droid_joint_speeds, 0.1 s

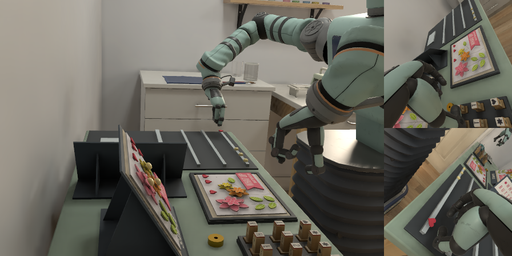R joints 54 95 -67 119 138 -53 -60, 370 -285 833, 0 0 -100, 0 100 0, 11, tips 15 22 90, 14 56 92, 5 36 62. L joints 62 114 -67 119 150 -50 -47, 398 359 935, 0 0 -100, -47 88 0, 25, tips 13 -13 91, 13 -65 92, 6 -36 63. Torso joints 196. Base. Camera 658 920 1152, -17 -95 -26, -99 16 5

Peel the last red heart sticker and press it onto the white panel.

[0.00, -0.01, 0.00, -0.01, 0.00, 0.00, 0.00, 0.85, 0.000, 0.000, 0.000, 0.000, 0.000, 0.000, 0.000, 0.000, 0.000, 0.00, -0.01, 0.00, -0.01, -0.01, 0.00, 0.01, 0.68, 0.000, 0.000, 0.000, 0.000, 0.000, 0.000, 0.000, 0.000, 0.000, 0.000, 0.000, 0.000, 0.00]
